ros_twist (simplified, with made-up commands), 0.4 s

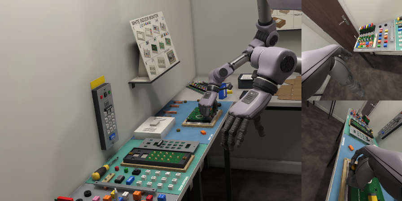R 274 -319 30, -1 2 -100, 89 45 0, 7, tips 16 30 108, 22 62 109, 5 43 75, -11 40 66, -27 38 59. L 591 428 283, 0 0 -100, -100 0 0, 96, tips 15 12 123, 26 -105 124, 5 -106 125, -16 -106 122, -40 -102 103. Base. Camera 1113 1196 706, -31 -90 -30, -93 36 -11

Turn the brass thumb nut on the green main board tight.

right_twist: {linear: {x: 0.050, y: 0.014, z: 0.000}, angular: {x: 0.00, y: 0.00, z: 0.00}}
right_gripper: {position: 0.008}
right_thumb: {thumb_x: 0.000, thumb_y: 0.000, thumb_z: 0.000}
right_index: {index_x: 0.000, index_y: 0.000, index_z: 0.000}
right_middle: {middle_x: 0.000, middle_y: 0.000, middle_z: 0.000}
right_ring: {ring_x: 0.000, ring_y: 0.000, ring_z: 0.000}
right_little: {little_x: 0.000, little_y: 0.000, little_z: 0.000}
left_twist: {linear: {x: 0.000, y: 0.000, z: 0.000}, angular: {x: 0.00, y: 0.00, z: 0.00}}
left_gripper: {position: 0.096}
left_thumb: {thumb_x: 0.000, thumb_y: 0.000, thumb_z: 0.000}
left_index: {index_x: 0.000, index_y: 0.000, index_z: 0.000}
left_middle: {middle_x: 0.000, middle_y: 0.000, middle_z: 0.000}
left_ring: {ring_x: 0.000, ring_y: 0.000, ring_z: 0.000}
left_little: {little_x: 0.000, little_y: 0.000, little_z: 0.000}
cmd_vel: {linear: {x: 0.001, y: -0.001}, angular: {z: -0.001}}
